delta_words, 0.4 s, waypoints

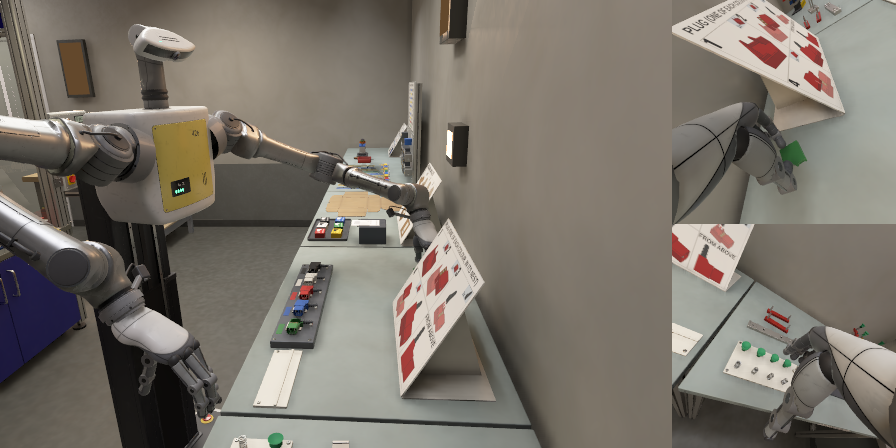R -259 454 591, 0 100 0, 95 0 -32, 104, tips 9 -10 133, 25 112 135, 6 113 135, -11 113 131. L 259 551 1279, -1 100 3, -33 -3 94, 12, tips 16 -31 122, 19 -70 124, 7 -48 69, -11 -46 61. Base. Camera 1475, -1 30 95, 100 3 0

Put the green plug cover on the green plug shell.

R right 0 tipaway 0t500500500i500500500m500500500r500500500 L left 109 down 1 near 32 tipaway 1 cw 29 tipleft 2 close 12t501490497i501510496m500499499r500499499 B500500500
